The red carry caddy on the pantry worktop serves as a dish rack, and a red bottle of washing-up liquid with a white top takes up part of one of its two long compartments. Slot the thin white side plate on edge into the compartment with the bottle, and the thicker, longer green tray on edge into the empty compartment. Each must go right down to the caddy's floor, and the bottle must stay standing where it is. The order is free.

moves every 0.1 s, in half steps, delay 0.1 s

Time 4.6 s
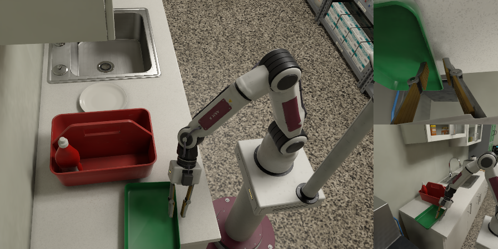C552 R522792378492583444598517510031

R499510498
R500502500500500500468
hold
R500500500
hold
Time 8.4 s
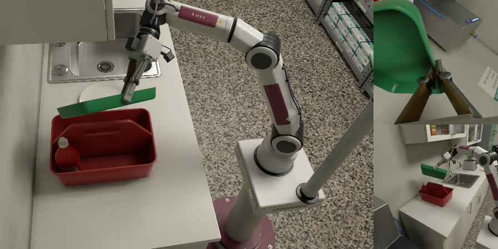C552 R474696425472546416557438447002

R433526591472530466500
R434536587472530466500
R435544584472530466500
R436554580470528465500
R438564573470526465500
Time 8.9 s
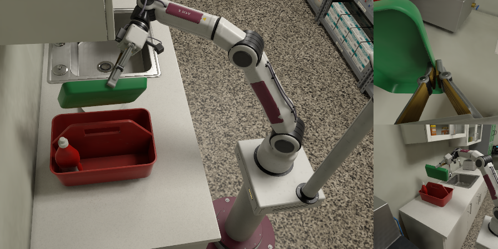C552 R461702442465538414531418452002

R445578559472524466500
R454588541473520471500
R467584526478514477500
R478574511483508483500
R488550502
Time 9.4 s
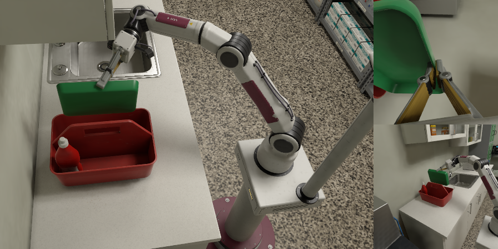C552 R453718450461530413509407464002

hold
hold
hold
hold
hold
R503528497
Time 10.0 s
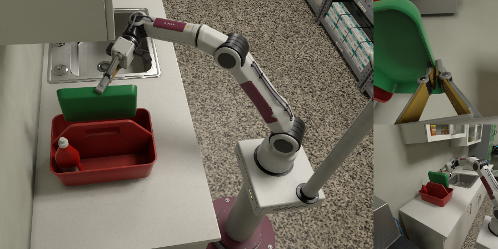C552 R452721450461529412507406466002

R505560496
R505594496
R503616497
R502624496
R504622492
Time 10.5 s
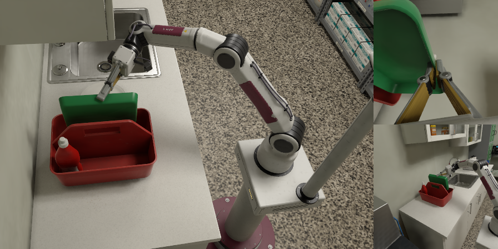C552 R453735449461528412507406466002

R504606483
R506590479
R505568478
R505552481
R503532487
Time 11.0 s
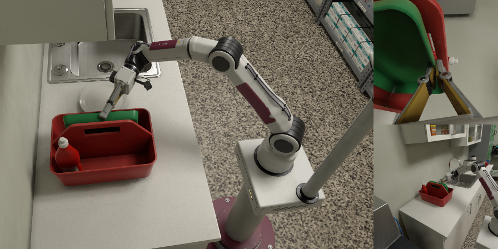C552 R454753446461529412507406466002

hold
hold
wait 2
R500504500500500500516
hold
hold
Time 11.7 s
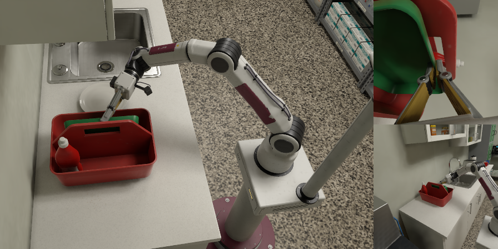C552 R454756445461529412507406466002

hold
hold
hold
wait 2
R510492521
R518480543
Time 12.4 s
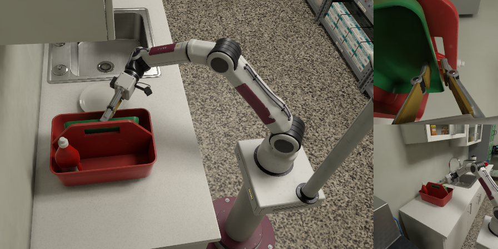C552 R454756445461529412507406466022

R527460563
R532442575500500500497
R537428587500504497497
R541426601500512497497
R545452619499524493500
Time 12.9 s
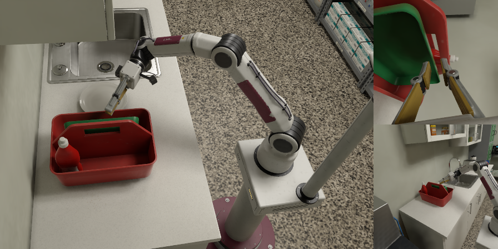C552 R460746459460529413506406466019

R547486630498534488500
R548524638497542487500
R548548638498546486500
R548568635498550486500
R547578630498550486500
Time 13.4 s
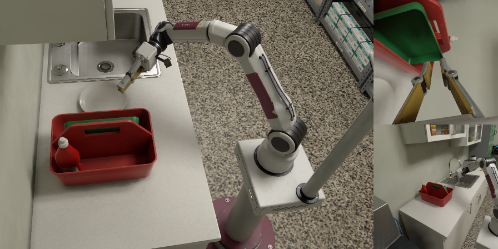C552 R468747482443531424492406468019

R546590626498550486500
R543594623498550486500
R541602617499550483500
R534608612499550483500
R524614597500546484500
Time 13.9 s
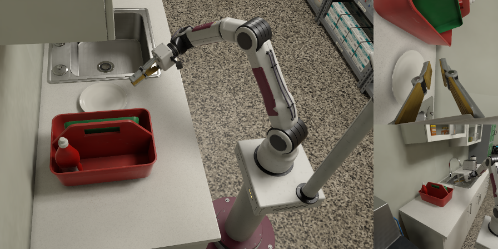C552 R477766508423537448472407476019

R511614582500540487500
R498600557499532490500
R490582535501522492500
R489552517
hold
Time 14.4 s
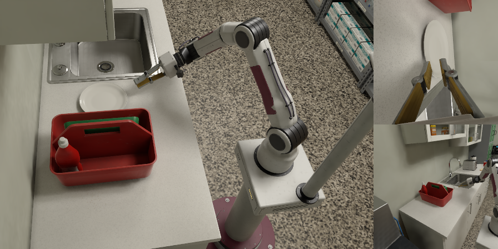C552 R477784519417542463462409483019

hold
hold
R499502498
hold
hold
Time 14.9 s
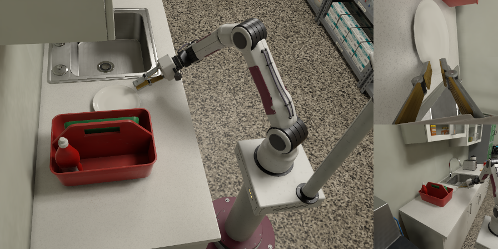C552 R477786519417543465461409483019

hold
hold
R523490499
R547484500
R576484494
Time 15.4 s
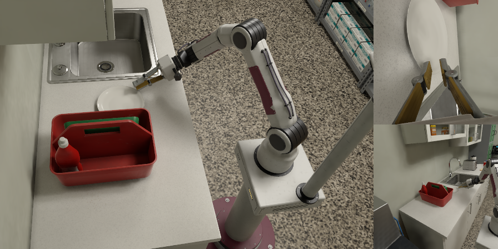C552 R479785519417543465461410483019

R586494485
R564520477
R529540473
R488554471
R462552474
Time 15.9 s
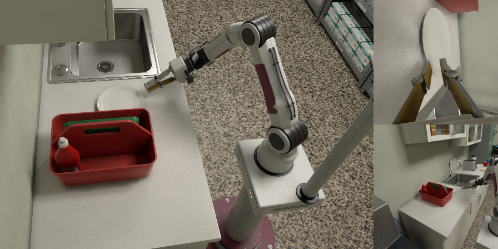C552 R490787516417542465461409483019

R450540474
R444526477
R449514477
R455506480
R470502486
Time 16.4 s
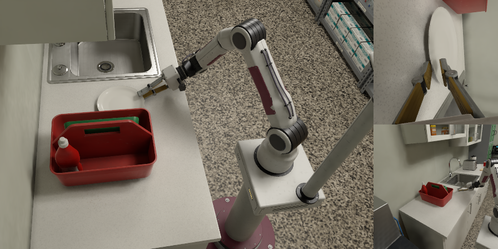C552 R480793511417543464461409483019

R481502493
hold
R496502498500500500481
hold
hold
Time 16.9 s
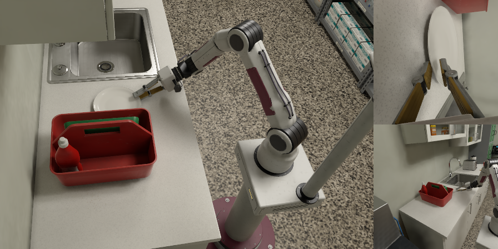C552 R478793510417543464461410483018

hold
hold
hold
hold
hold
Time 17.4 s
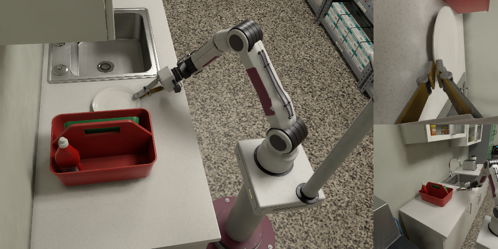C552 R477794510417543464460410483004

hold
hold
R500496500
hold
hold
R500470503
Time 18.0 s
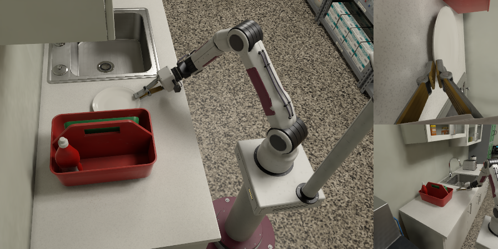C552 R477794510417544465460410483003

R498442504500502503500
R494410515502504506500
R491390523506508508500
R488372520512508511500
R490360506517508511500
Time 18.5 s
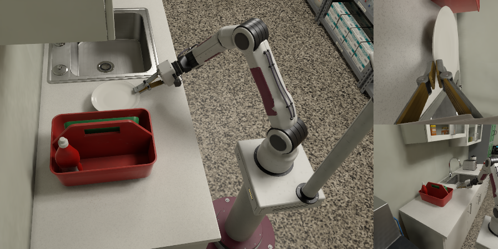C552 R477781512416543468461410482003

R490358482523506512500
R492360460529504512500
R495366439532502513500
R497372424536500512500
R500380413536498512500
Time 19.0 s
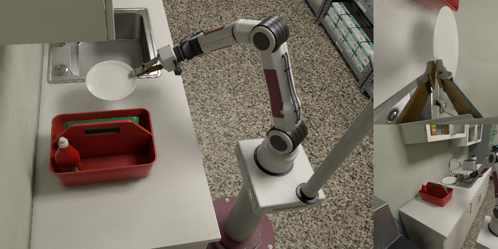C552 R475753505412543480465413465003

R503386404537496513500
R505392397537494513500
R506396393540494513500
R508400389540494513500
R511404386542494512500
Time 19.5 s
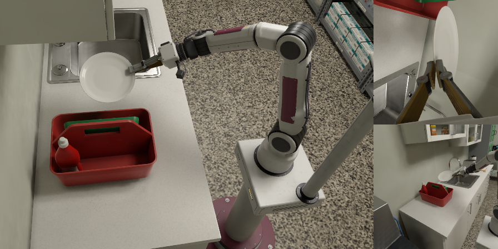C552 R475734488410542488471422445003

R513410382543494514500
R516416379544492512500
R519426377546492511500
R519438377548492507500
R520454381549492506500
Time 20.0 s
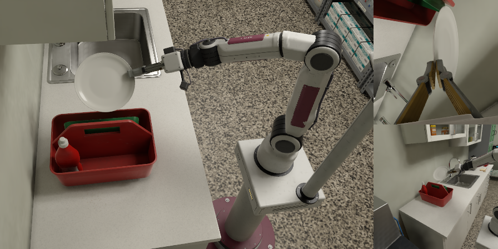C552 R477719466408539497478440423003

R520468387549492503500
R522480395548490501500
R521492401548492498500
R519498408548492498500
R518506412547494497500
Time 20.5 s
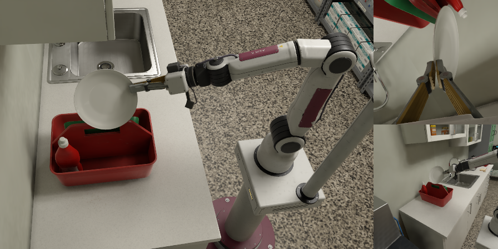C552 R481715445408540506481469407003

R517518421547494494500
R515530427548494491500
R510540444544496487500
R506546458540496485500
R502544475531498484500
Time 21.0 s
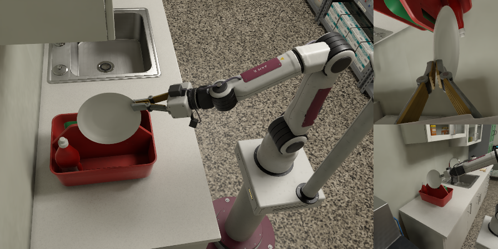C552 R484721430411543517483504402003

R500540487522498486500
R499528496514500491500
hold
hold
hold
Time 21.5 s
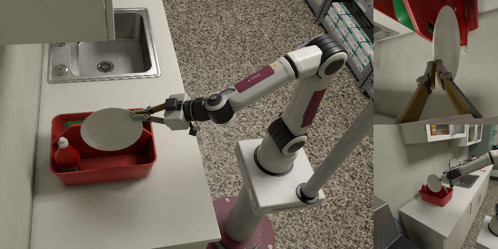C552 R484727429415547521484515402003

R499498498501502502500
hold
hold
hold
R497504500507500496500
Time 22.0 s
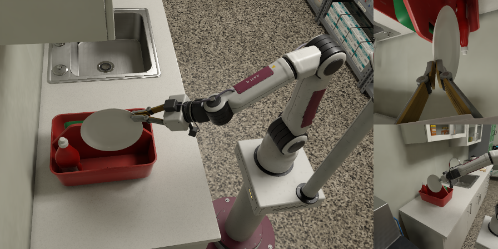C552 R483727429415547522483516403003

R494516500515500490500
R487546497519500479500
R482578497517500470500
R476600499514498464500
R474608503510498463500
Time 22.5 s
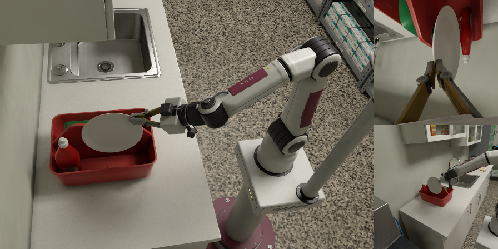C552 R482734428421555527486526405003

R476596509508498469500
R482582513505498478500
R489562515
R493546511
R498528507
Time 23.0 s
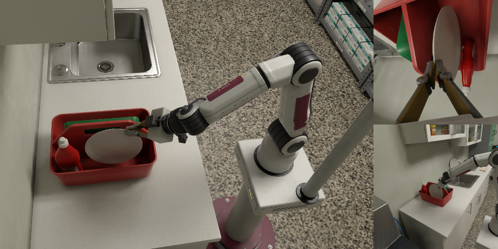C552 R478752431432568529492532406003

R500514503
hold
R500500500500500500500
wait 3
R500502500499500498516
hold
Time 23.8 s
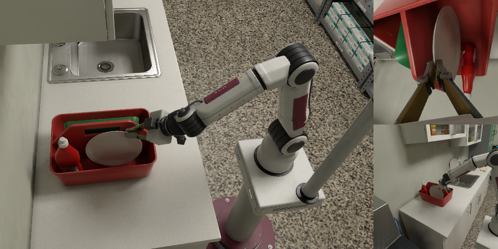C552 R478754431432568529493533406003

hold
hold
hold
hold
hold
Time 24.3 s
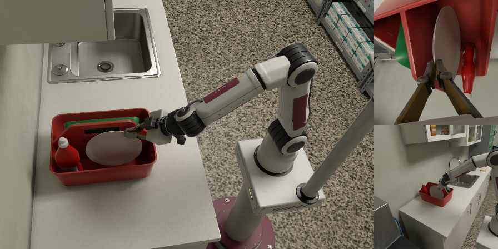C552 R478754431433568528493532406022

hold
R503496500
R516484494
R529466488
R543444482
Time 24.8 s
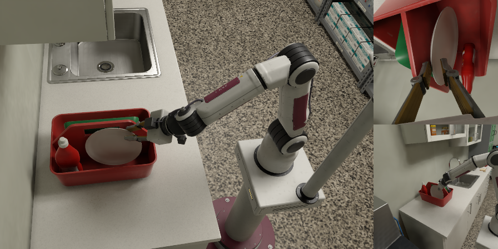C552 R479752430433568528493532406022

R549428480501500502540
R546420480502500499540
R538422483502500499540
R525442489500500500540
R513466494500500500535
